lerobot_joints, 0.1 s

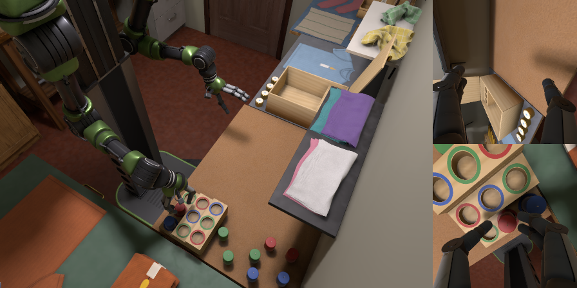R joints 10 -20 118 34 -75 104, 405 -248 907, 18 -10 -98, -52 -86 0, 43, tips 0 -30 145, 12 29 147, -12 29 147. L joints 4 -37 137 2 -82 -4, 375 213 1001, 84 0 -54, -54 0 -84, 126, tips 0 75 145, 12 -75 147, -12 -74 147. Torso joints 737. Base. Camera 757 -571 1909, -31 50 -81, 86 51 -1
{"right_j1.pos": 10.4, "right_j2.pos": -19.6, "right_j3.pos": 118.3, "right_j4.pos": 33.6, "right_j5.pos": -75.2, "right_j6.pos": 104.2, "right_grip.pos": 34, "right_thumb_x.pos": 0.0, "right_thumb_y.pos": -30.3, "right_thumb_z.pos": 145.5, "right_index_x.pos": 11.5, "right_index_y.pos": 29.2, "right_index_z.pos": 146.7, "right_middle_x.pos": -11.5, "right_middle_y.pos": 29.4, "right_middle_z.pos": 146.7, "left_j1.pos": 4.5, "left_j2.pos": -37.3, "left_j3.pos": 136.6, "left_j4.pos": 2.2, "left_j5.pos": -82.4, "left_j6.pos": -4.0, "left_grip.pos": 100, "left_thumb_x.pos": 0.0, "left_thumb_y.pos": 75.3, "left_thumb_z.pos": 145.2, "left_index_x.pos": 11.5, "left_index_y.pos": -74.6, "left_index_z.pos": 146.6, "left_middle_x.pos": -11.5, "left_middle_y.pos": -74.0, "left_middle_z.pos": 146.6, "t1.pos": 736.7, "forward.pos": 0.0, "left.pos": 0.0, "turn_left.pos": 0.0}

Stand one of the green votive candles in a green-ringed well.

{"right_j1.pos": 10.4, "right_j2.pos": -11.3, "right_j3.pos": 116.4, "right_j4.pos": 35.0, "right_j5.pos": -86.3, "right_j6.pos": 103.6, "right_grip.pos": 34, "right_thumb_x.pos": 0.0, "right_thumb_y.pos": -30.5, "right_thumb_z.pos": 145.5, "right_index_x.pos": 11.5, "right_index_y.pos": 29.3, "right_index_z.pos": 146.7, "right_middle_x.pos": -11.5, "right_middle_y.pos": 29.5, "right_middle_z.pos": 146.7, "left_j1.pos": 4.5, "left_j2.pos": -37.2, "left_j3.pos": 136.6, "left_j4.pos": 2.2, "left_j5.pos": -82.5, "left_j6.pos": -4.0, "left_grip.pos": 100, "left_thumb_x.pos": 0.0, "left_thumb_y.pos": 75.5, "left_thumb_z.pos": 145.1, "left_index_x.pos": 11.5, "left_index_y.pos": -74.5, "left_index_z.pos": 146.6, "left_middle_x.pos": -11.5, "left_middle_y.pos": -73.7, "left_middle_z.pos": 146.1, "t1.pos": 736.7, "forward.pos": 0.0, "left.pos": 0.0, "turn_left.pos": 0.0}
